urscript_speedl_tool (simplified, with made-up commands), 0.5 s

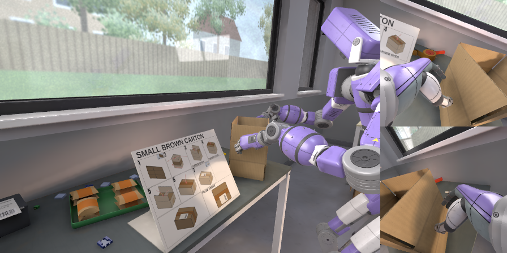R 382 305 1230, -27 65 -71, -92 6 40, 54, tips 15 12 124, 21 81 125, 4 81 126, -12 82 122. L 277 304 934, 24 65 73, 96 -6 -26, 54, tips 15 -12 124, 21 -81 126, 4 -81 126, -12 -82 122. Base. Camera 477, 0 22 98, 100 -2 0

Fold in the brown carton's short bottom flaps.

right: speedl(in_tool([0.068, -0.001, -0.066, -0.02, -0.12, 0.07]), a=5)
right: rq_move(189)
right: set_thumb([0.000, 0.017, 0.000])
right: set_index([0.000, -0.019, 0.000])
right: set_middle([0.000, -0.020, 0.000])
right: set_ring([0.000, -0.019, 0.000])
left: speedl(in_tool([0.066, 0.002, -0.065, 0.04, -0.12, -0.07]), a=5)
left: rq_move(186)
left: set_thumb([0.000, -0.017, 0.000])
left: set_index([0.000, 0.020, 0.000])
left: set_middle([0.000, 0.020, -0.002])
left: set_ring([0.000, 0.020, -0.002])
set_base([0.000, 0.000, 0.000])
